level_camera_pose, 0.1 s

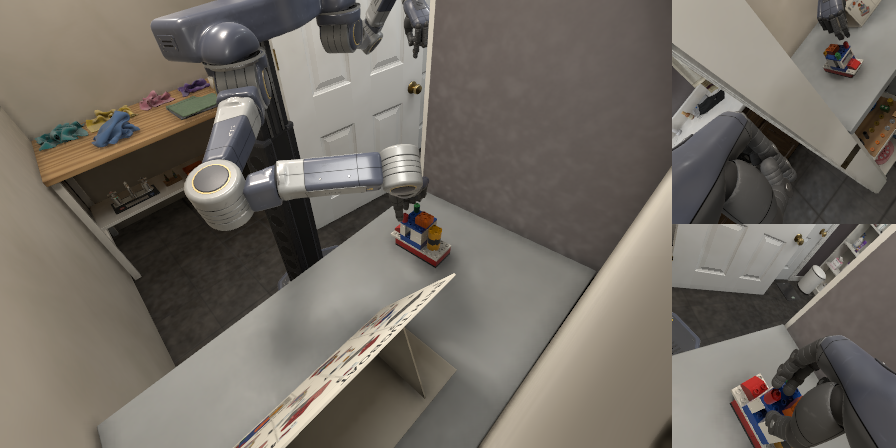R 92 504 573, 2 100 6, 29 -6 96, 23, tips 15 28 124, 24 66 126, 6 66 126, -10 40 66, -22 39 59. L 202 301 1046, 1 100 0, -33 0 95, 0, tips 21 -44 80, 17 -48 125, 6 -43 75, -10 -41 66, -23 -38 59. Base. Camera 651, -9 67 73, 99 13 0
R523626393502600506529494596023t500500500i500500500m500500500r500500500l500500500 L551575512501600500467500595000t500500500i500500500m500500500r500500500l500500500 B500500500

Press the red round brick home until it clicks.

R521621394502600506528494596029t500495501i500505500m500504500 L551575511500600500467500595000t501499500
